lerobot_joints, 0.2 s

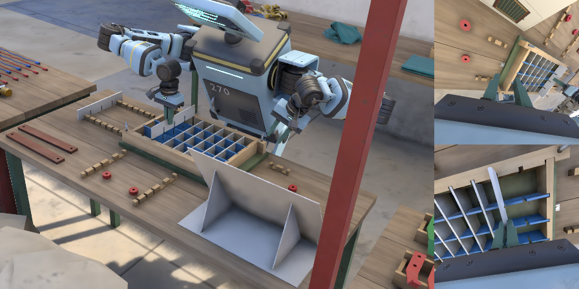R joints 134 36 -102 132 -82 80 94, 354 -118 94, 0 0 -100, -1 -100 0, 4. L joints 119 86 -69 120 122 -93 -129, 369 347 208, 0 -43 -90, 19 -88 43, 30. Torso joints 389. Base. Camera 1591 933 960, -72 -47 -51, -58 81 5
{"right_j1.pos": 134.3, "right_j2.pos": 35.6, "right_j3.pos": -102.2, "right_j4.pos": 131.6, "right_j5.pos": -81.8, "right_j6.pos": 79.5, "right_j7.pos": 94.2, "right_grip.pos": 4, "left_j1.pos": 119.4, "left_j2.pos": 86.3, "left_j3.pos": -69.4, "left_j4.pos": 120.0, "left_j5.pos": 122.0, "left_j6.pos": -92.7, "left_j7.pos": -129.2, "left_grip.pos": 28, "t1.pos": 389.2, "forward.pos": 0.0, "left.pos": 0.0, "turn_left.pos": 0.0}

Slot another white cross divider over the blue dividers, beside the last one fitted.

{"right_j1.pos": 134.5, "right_j2.pos": 35.5, "right_j3.pos": -103.2, "right_j4.pos": 131.7, "right_j5.pos": -82.4, "right_j6.pos": 78.7, "right_j7.pos": 94.3, "right_grip.pos": 0, "left_j1.pos": 119.5, "left_j2.pos": 86.2, "left_j3.pos": -69.3, "left_j4.pos": 120.0, "left_j5.pos": 122.0, "left_j6.pos": -92.8, "left_j7.pos": -129.2, "left_grip.pos": 28, "t1.pos": 388.5, "forward.pos": 0.0, "left.pos": -0.1, "turn_left.pos": 0.0}
